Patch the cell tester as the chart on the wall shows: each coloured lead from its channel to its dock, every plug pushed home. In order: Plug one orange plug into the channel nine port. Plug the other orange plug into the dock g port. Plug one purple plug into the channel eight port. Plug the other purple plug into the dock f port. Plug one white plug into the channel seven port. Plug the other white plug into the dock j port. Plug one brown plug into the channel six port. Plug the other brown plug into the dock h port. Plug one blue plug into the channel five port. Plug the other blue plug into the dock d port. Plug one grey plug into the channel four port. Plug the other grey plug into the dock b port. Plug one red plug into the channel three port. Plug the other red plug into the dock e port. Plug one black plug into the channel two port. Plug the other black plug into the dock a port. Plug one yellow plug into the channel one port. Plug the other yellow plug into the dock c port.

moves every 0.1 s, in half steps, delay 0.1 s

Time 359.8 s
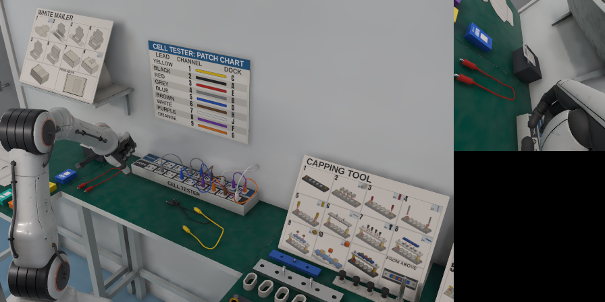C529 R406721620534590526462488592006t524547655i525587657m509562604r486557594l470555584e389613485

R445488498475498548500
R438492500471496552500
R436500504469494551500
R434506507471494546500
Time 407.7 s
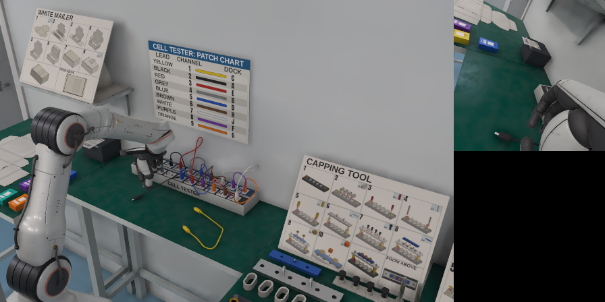C529 R423729602493600495458501591008t525546655i525588657m509561605r486557593l470555585e403618495

R488540492492480517500
R491538495494484516500
R496534496496490510500
R497528497
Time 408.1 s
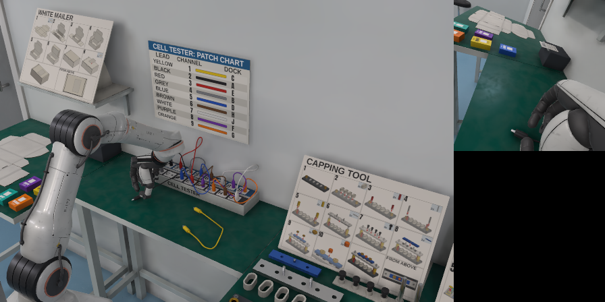C529 R419738600482597487444500583008t525545655i525588657m509562605r486557593l470555585e410625504

R499516499500500500500
hold
hold
hold
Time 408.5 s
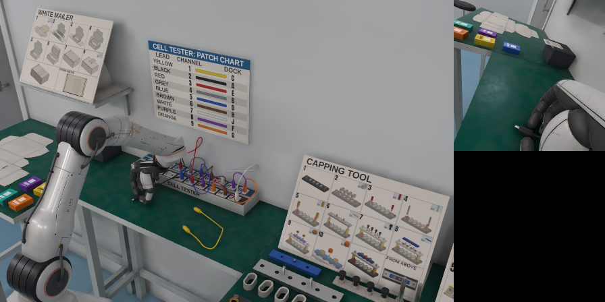C529 R419742600480597486443500582008t525545655i525588657m509562605r486557593l470555585e411626507

hold
R500500497
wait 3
Rt500506500i500495500
hold
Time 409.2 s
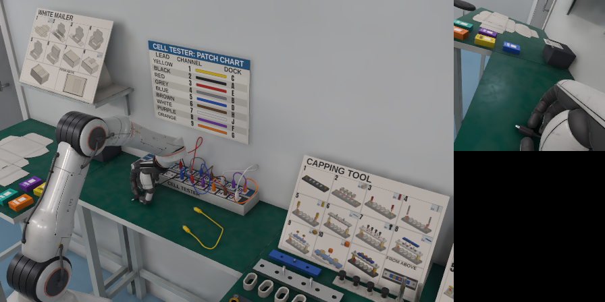C529 R419742599481597486443500582008t525545655i525588657m509562605r486557593l470555585e411626506

Ri500495500
Rt500503500i501495500
Ri501495500
Rt500499499i500498499
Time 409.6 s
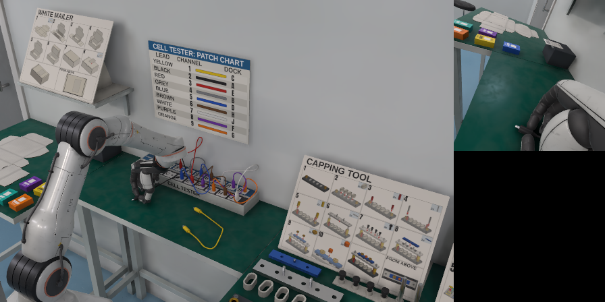C529 R419742599481597486443500582000t525551655i526582657m509561605r486557593l470555585e411626506

Rt500504497i500495497m500500497r500500498l500501498
Rt501509495i501492495m500500495r500500496l501500496
Rt501510495i502491495r500500496l501501496
Rt502511496i502490495m500500495r500500496l501501496
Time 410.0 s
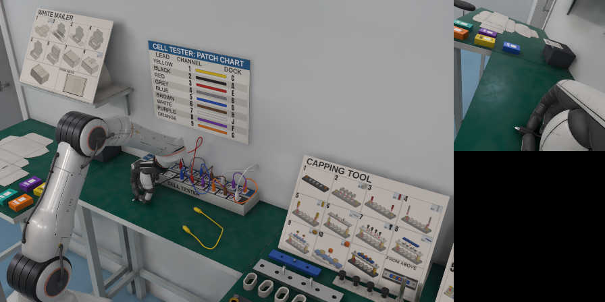C529 R419742599481597486443500582000t524552654i526581656m509562601r486557590l470556582e411626506

Rm500500496r500500496l501501496
Rm500500496r500501496
Rm500500496r500501496l500501497
Rm500500496r500501496l500501497
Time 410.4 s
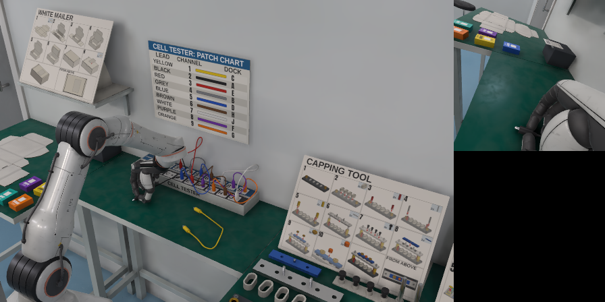C529 R419742599481597486443500582000t525553654i526581656m509562596r486558585l470557577e411626506

Rm500500496r499501496l500501497
Rm500501496l500501497
Rr499502498
R500494500m500502498l500501499
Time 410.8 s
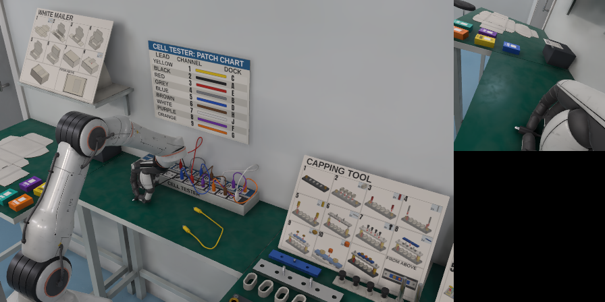C529 R419742599481597486443500582000t525553654i526581656m509562590r486559581l469559573e411626506

R499482499
R500470497r500502499
R500464497
R500464497
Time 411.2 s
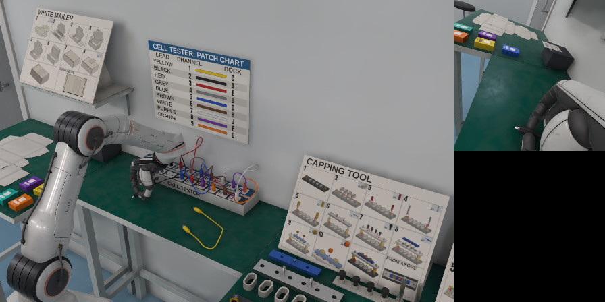C529 R419738599481597487443500582000t525553654i526581656m509564589r486561580l469559572e410625505

R499472499
hold
hold
R501498499
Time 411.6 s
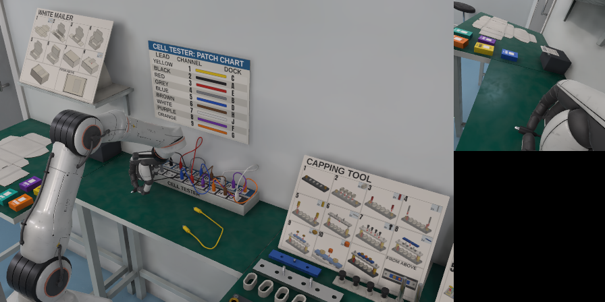C529 R419733599481597486443500582000t525553654i526581656m509564589r486561580l469560572e409624503

hold
R497486500504502496500
R492466500511502488500
R486450503519502477500
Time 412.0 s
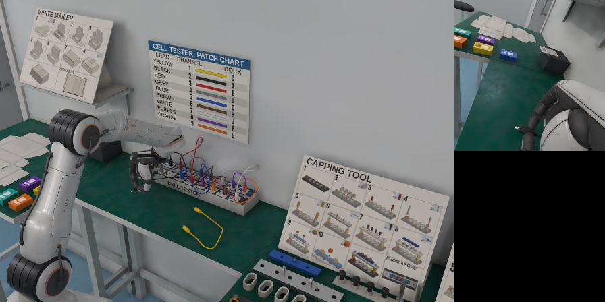C529 R419732600483598489444500583000t525553654i526581656m509564589r486561580l469560572e409623502

R483446509528502464500
R482452516532502453500
R484462523533502449500
R485472527532500448500
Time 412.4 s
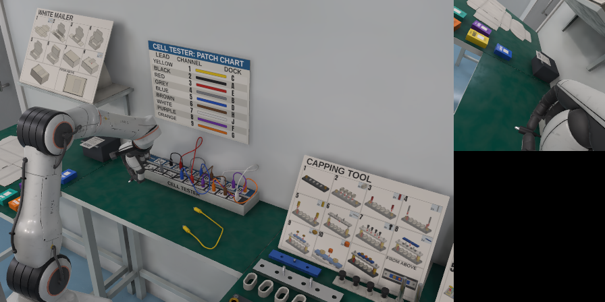C529 R417721604511599510445498583000t525553654i526581656m509564589r486561580l469560572e397615488

R488482530530498446500
R490486532528498452500
R493490529523502461500
R495492526520506472500
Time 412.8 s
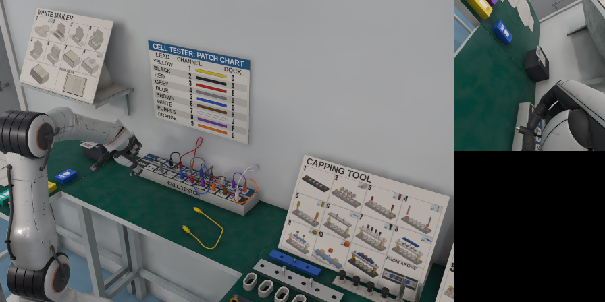C529 R416717612544585529444500583000t525553654i526581656m509564589r486561580l469560572e390612479

R497492524521512484500
R498494523518514487500
R498494526516512482500
R501500531517510472500
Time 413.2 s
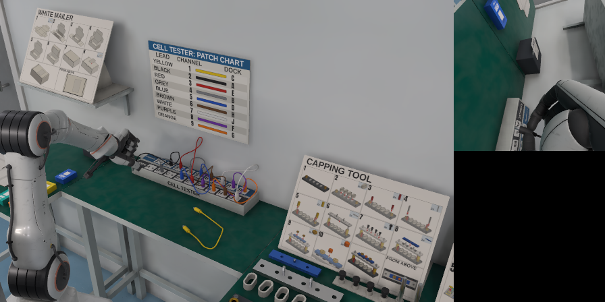C529 R417716618558573536451496587000t525553654i526581656m509564589r486561580l469560572e388612480

R509504538517506458500
R516514547515504454500
R528520553513506460500
R535524551509508470500
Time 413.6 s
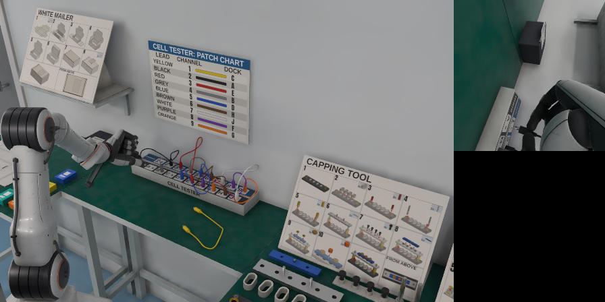C529 R421716628577550539455499589000t525553654i526581656m509564589r486561580l469560572e387615490

R539522547505506483500
R531514531503504494500
R515504514
R501500501
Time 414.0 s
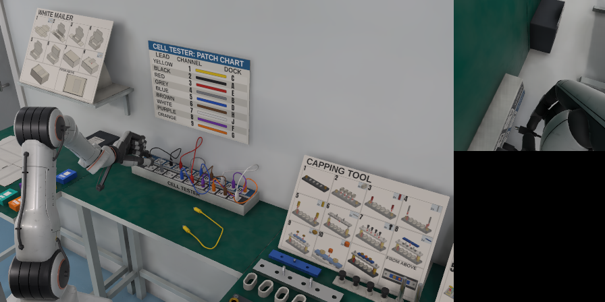C529 R428720637584540536460501592000t525553654i526581656m509564589r486561580l469560572e387621504

R500500497501498501500
R501500499
hold
hold
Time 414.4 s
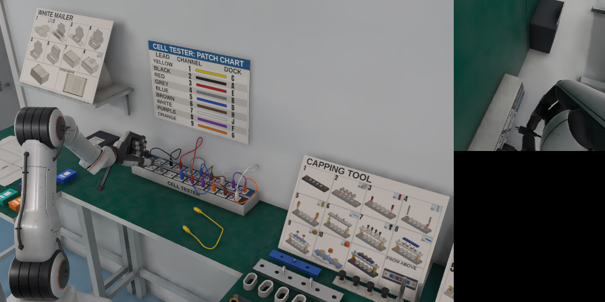C529 R428720637583540537459500591000t525553654i526581656m509564589r486561580l469560572e387621505

hold
hold
R503510500
R506520503
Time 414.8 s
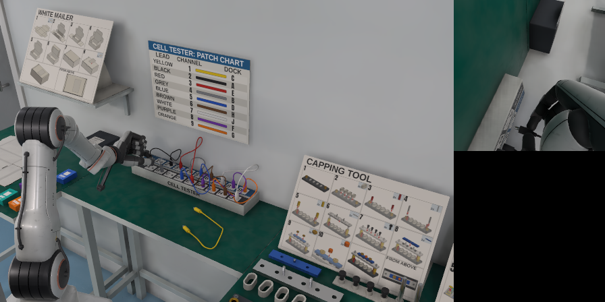C529 R428720637583540538459500591000t525553654i526581656m509564589r486561580l469560572e387621505

R504518501
R503506500
R501500499
R503500500
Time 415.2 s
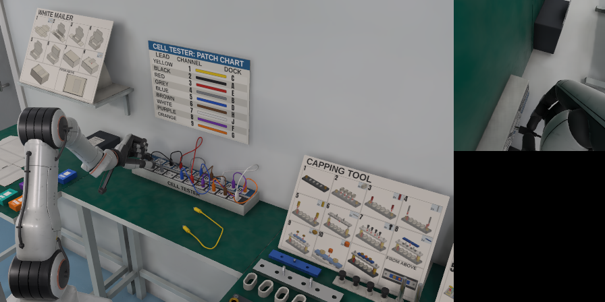C529 R429724638583540537459500591000t525553654i526581656m509564589r486561580l469560572e388623507

hold
R501500499
R501502499
R501506499
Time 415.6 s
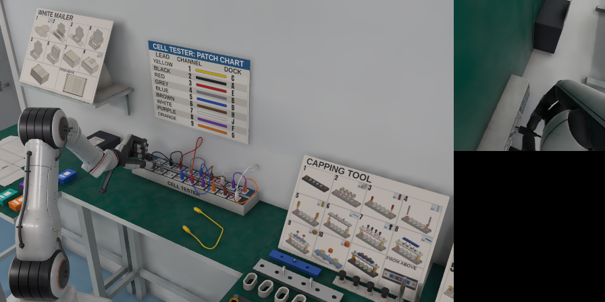C529 R429724638583540538459500591000t525553654i526581656m509564589r486561580l469560572e388623508

R500506497
R500506497
R501504496
hold
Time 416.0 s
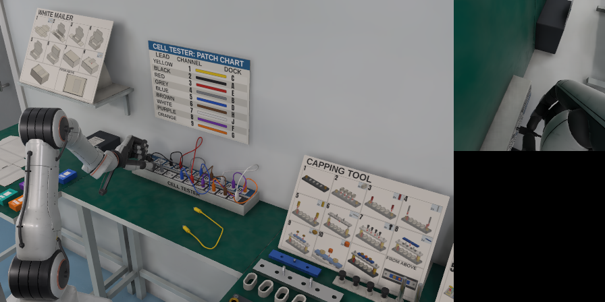C529 R429725638583540538459500591000t524553654i526581656m509564589r486561580l469560572e388623509

Rt503509496
hold
Rt503511495i502488493
R500502494503502500500t504513494i503485492
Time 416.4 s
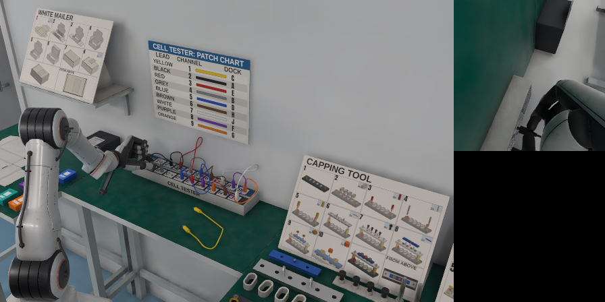C529 R429725638583541538459500591000t525553654i526581656m509564589r486561580l469560572e388623509

R500502494507504501500t503514494
R500504494i503485492
R500508494
R500512494
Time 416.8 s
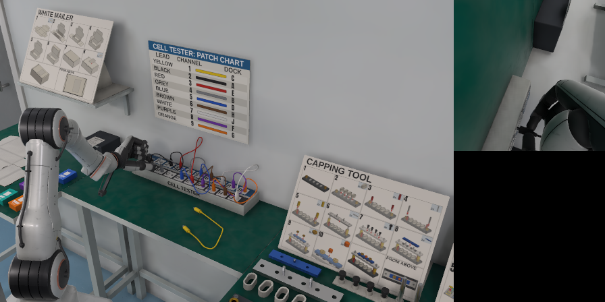C529 R429725637584540537461497592000t525553654i526580656m509564589r486561580l469560572e388624509

R500518494
R500520494
R500522494
R500520494
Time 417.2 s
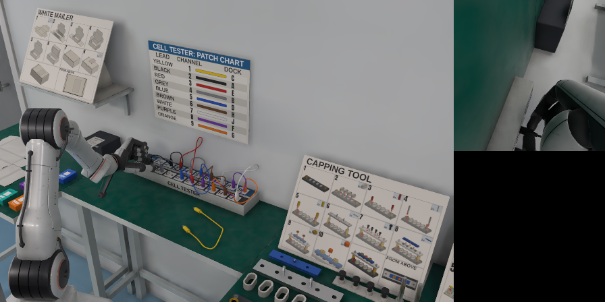C529 R429727637584540537461496592000t524553654i526580656m509564589r486561580l469560572e388624510

R500522494
Rt503514493
hold
R501518493
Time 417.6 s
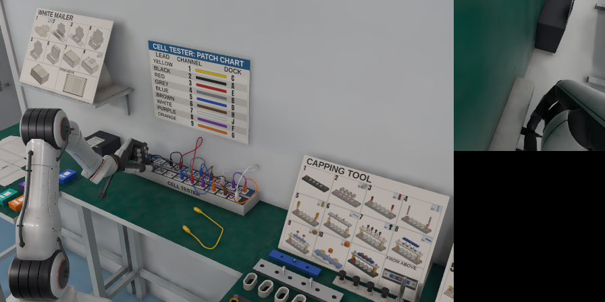C529 R428728637584540538461496592000t521554653i526580656m509564589r486561580l469560572e388625511

hold
R501516493t504510495i502488494
R500512494t502503498i501496498
R501508496t500499500i500501500
R503502497t500499500
R501494499t500498500i500501500
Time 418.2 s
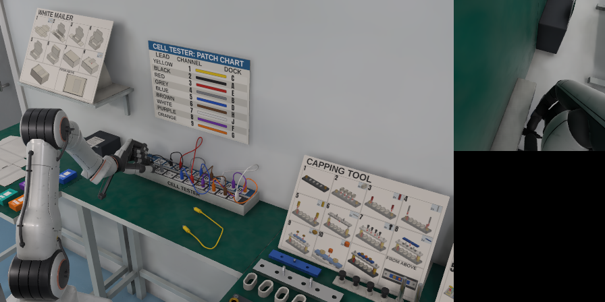C529 R428729637584540537461497592000t521553653i526581656m509564589r486561580l469560572e388625511

R499494499t500497500i500502500
R490494493499498501500t500496500i499503500
R468492479497494506500t500498500
R448486462496492516500t502498501i500502500m500498507r500497504l501497504
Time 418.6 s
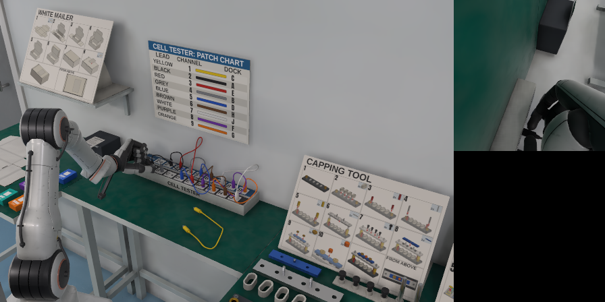C529 R427728637583541537460497592003t521550653i525584656m509564589r486561580l469560572e387624510

R447478440493496531500m500499508r500498505l500498504
R462472421490502546500t503499501m500500508r500498509l501498508
R492470408492510555500t502499501m500500504r500499507l501499505
R522474406491516557500m500500503r500501505
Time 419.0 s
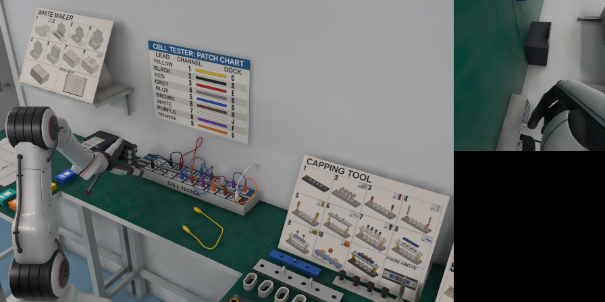C529 R416725625572558538459493591006t523547654i525586656m509563597r486559586l469557578e386616494

R542480411489516550500m500500503r500500503l500500502
R546486420489514539500m500500503r500500503l500500502
R537494445490508523500m500500503r500499502l500500503
R526500466492504512500m500500503r500499502
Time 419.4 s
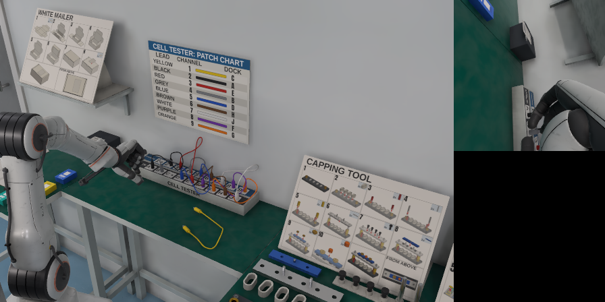C529 R422721606550582526472487595006t524547655i525586656m509562601r486558592l469556582e388611474

R520504481495500506500m500500503
R519504479494500503500l501499501
R520502478494500503500
R519500477494500503500m500500501
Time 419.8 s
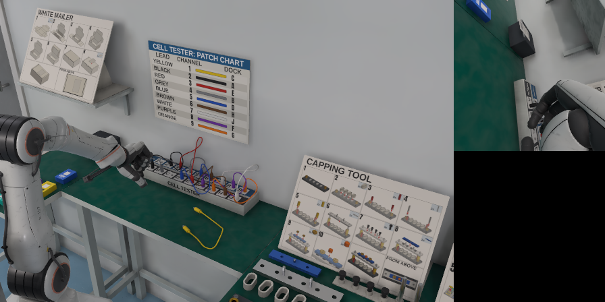C529 R425721600545586523473489596006t524547655i525586656m509562605r486557594l469556584e387611470

R531498463493506510500
R552496441491516524500
R569496428493524537500
R576496423495532544500
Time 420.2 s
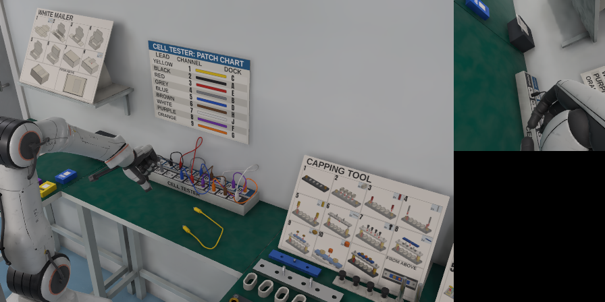C529 R432721591537591516479491597006t524547655i525586656m509562605r486557594l470555585e387610466

R580498422496536545500
R583502422496536543500
R585506420496538543500
R587508417497538541500
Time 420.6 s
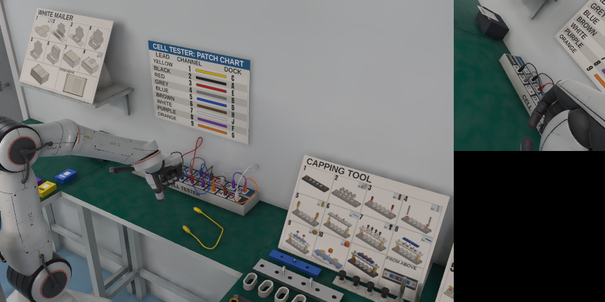C529 R447720575508599509506490599006t524547655i525586656m509562605r486557594l470555585e387610465

R585510417500536535500
R582516418498534528500
R569520428497528521500
R546522444495520512500
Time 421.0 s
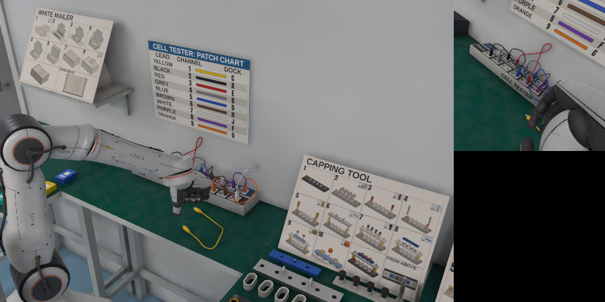C529 R464722557483598511535496594006t524547655i525586656m509562605r486557594l470555585e394611468

R524518465494512503500
R509508484
hold
R500500500
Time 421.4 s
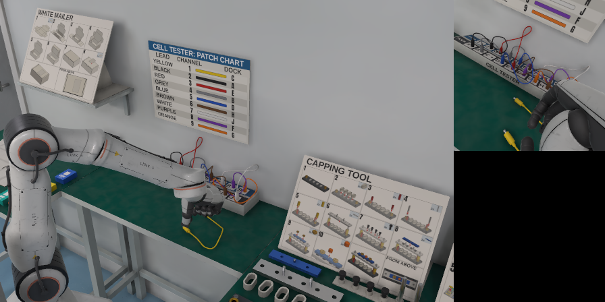C529 R471726549478597511544500590006t524547655i525586656m509562605r486557594l470555585e397611468

hold
hold
hold
R499500501
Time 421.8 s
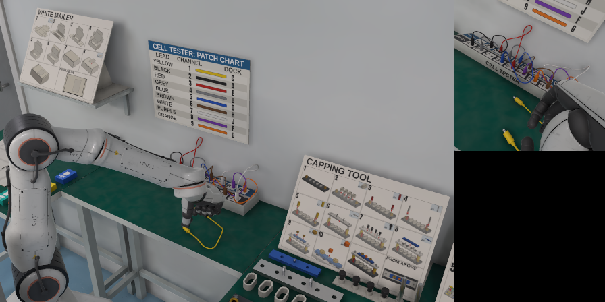C529 R471726549478597510544500590006t524547655i525586656m509562605r486557594l470555585e397611468

hold
hold
R497502500t500499500i499501500
R489518506500510500500t500497500i499503500
R481534512500520500500
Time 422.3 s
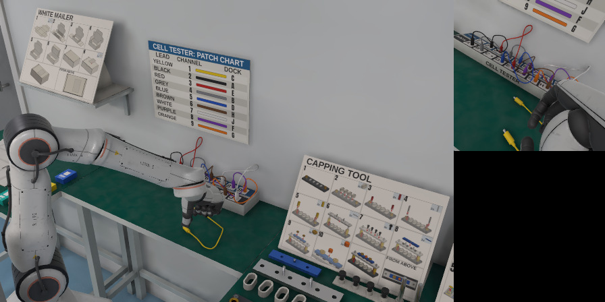C529 R471726550478597510544500590006t524547655i525587656m509562605r486557594l470555585e397611468

R479542514500522500500i500502500
R485542508501520499500
R489542503501516499500
R493538502501514499500
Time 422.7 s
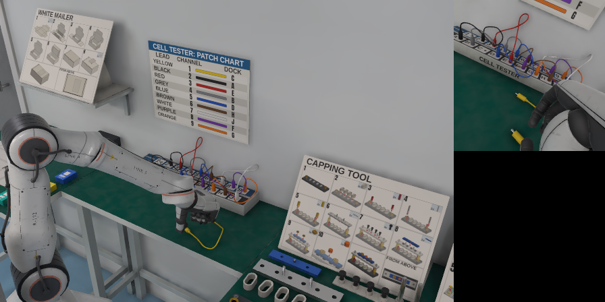C529 R467735552480597513557500582011t524544655i525589656m509562605r486557594l470555585e396611469

R497534500
R499526499500504500500
R499516499
hold
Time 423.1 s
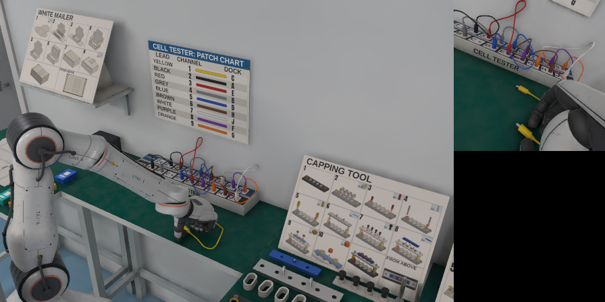C529 R467742553481597515562500578010t524544654i525589656m509562605r486557594l470555585e398612471

R497506500
Ri499501501
Rt500502501i500498501
R497502500t500505501i500496501
R497500500t500504501
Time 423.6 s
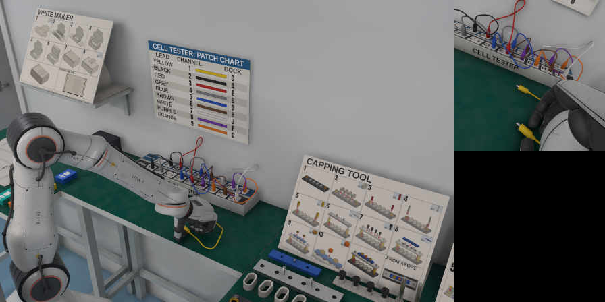C529 R467742553481597515563500578009t525545654i525589656m509562605r486557594l470555585e398612471

Rt500503500i501495500
Rt500502500i501495500
Ri501495500
Rt500502500i500495500
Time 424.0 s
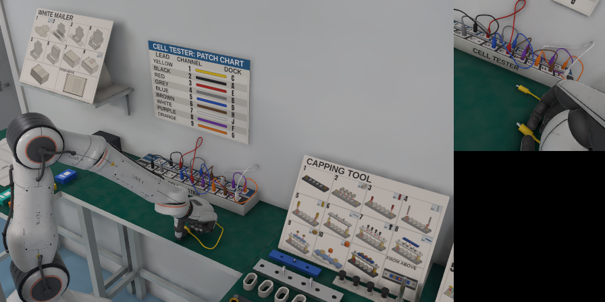C529 R466742553481597515563500578002t525549654i526582656m509562605r486557594l470555585e398612471

R500500500t500498500i499500500
Rt500502499i500497498m500500498r500500498l500501498
Rt500507497i501494496m500499495r500500496l501500496
Rt501510496i502491495r500500496l501501496
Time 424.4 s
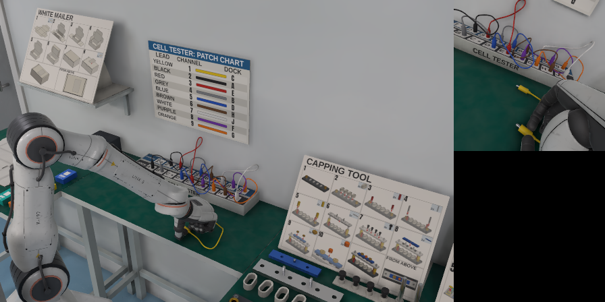C529 R466742553481597515563500578000t525550654i526580656m509562604r486557593l470556583e398612471

R499494499m500500495r500500496l501501496
R499488499t501508498i501493498m500500495r500500496l501501496
R500478500t501504499i500496499m500500496r500500496
R500468500t501503499i500497499m500500496r500501496l500501497
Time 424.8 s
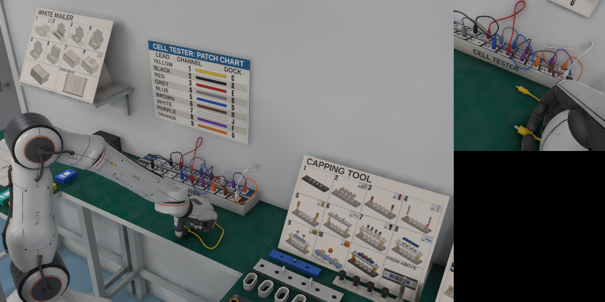C529 R466741553481597515563500578000t524552654i526579656m509562597r486557587l470557578e397611470

R500462500m500500496r500501496l500501497
R500466500m500500496r499501496l500501497
R499480499t501505498i501496498m500501496r499501497l500501497
Rt501503499i501497499r499501497
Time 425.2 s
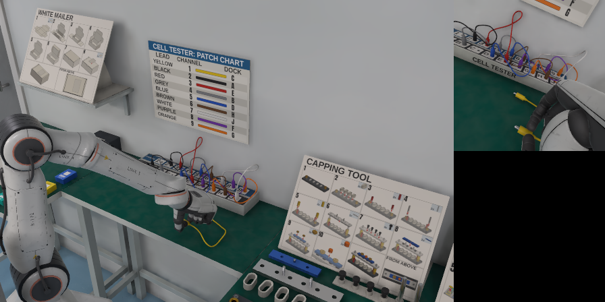C529 R466734553481597515563500578000t524551654i526579656m509562592r486558582l470558574e393611468

Rt501505499i501496499m500502498r500502498l500501499
Rl500501499
R496498504500498500500i501495497r500502499
R478488523503492497500t501506498i501494497
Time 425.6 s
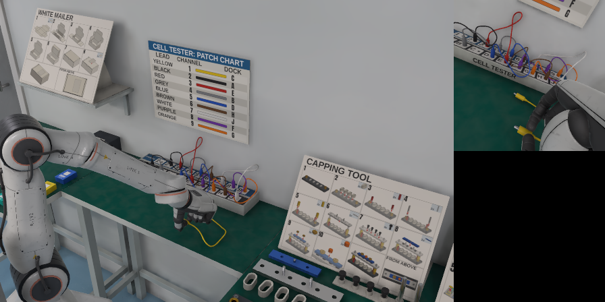C529 R466733553481597515562500578000t524552654i526579657m509564589r486560580l469560572e393611467

R458478546504484496500i501493497
R438468568505478494500t501506497
R425460584507474493500t502508496i501492496
R417454590507472493500t502509496i501491496
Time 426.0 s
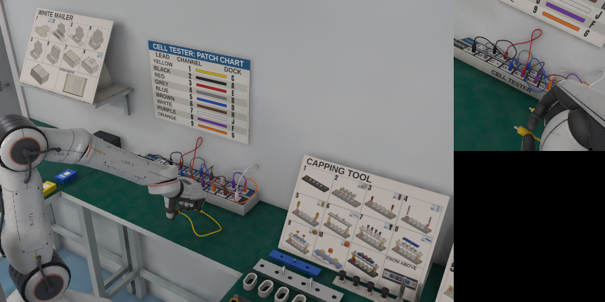C529 R456728564483597515551496586000t524552654i526579657m509564589r486561579l469560572e390611467

R417448584510472493500t502511495i502490494
R422430570515474492500t502512495i502489494
R427410555519478491500t502513494i502488493
R434396542521482489500t502514494i502487493
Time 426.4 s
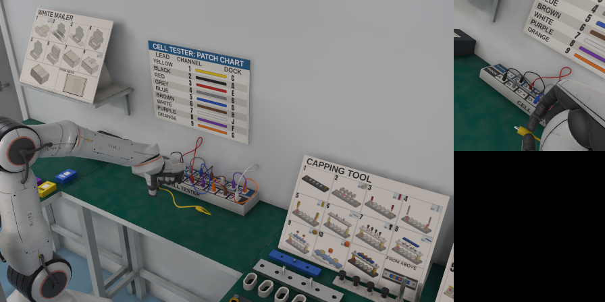C529 R439716581487597519533486593000t524552654i526578656m509564589r486561579l469560572e387610464

R438388535522484488500
R442388531522486488500
R443388529522484491500
R443388529521484492500
